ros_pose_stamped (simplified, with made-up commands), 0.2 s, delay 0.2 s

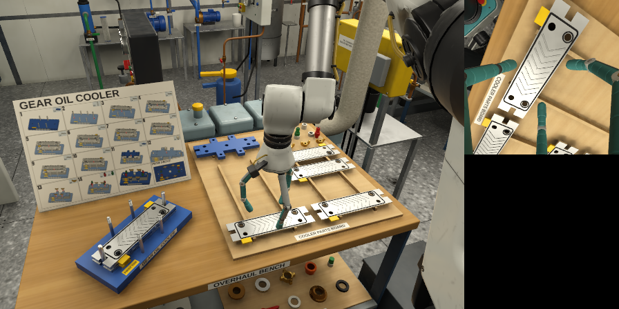R 215 -394 905, 0 0 -100, 43 -90 0, 86, tips 0 -50 199, 42 25 200, -42 25 199. Base. Camera 244 213 1483, 9 -82 -56, -99 -12 1
pose: {position: {x: 0.2154, y: -0.3940, z: 0.9052}, orientation: {x: 0.976, y: 0.219, z: 0.001, w: 0.001}}
gripper: {position: 0.0859}
thumb: {thumb_x: 0.0000, thumb_y: -0.0498, thumb_z: 0.1995}
index: {index_x: 0.0424, index_y: 0.0248, index_z: 0.1997}
middle: {middle_x: -0.0424, middle_y: 0.0249, middle_z: 0.1993}
base: {forward: 0.0000, left: 0.0000, turn_left: 0.000}

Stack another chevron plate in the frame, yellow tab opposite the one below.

pose: {position: {x: 0.2158, y: -0.3949, z: 0.8785}, orientation: {x: 0.977, y: 0.214, z: 0.000, w: 0.001}}
gripper: {position: 0.0864}
thumb: {thumb_x: 0.0000, thumb_y: -0.0504, thumb_z: 0.1995}
index: {index_x: 0.0427, index_y: 0.0250, index_z: 0.1997}
middle: {middle_x: -0.0426, middle_y: 0.0250, middle_z: 0.1994}
base: {forward: 0.0000, left: 0.0001, turn_left: 0.000}
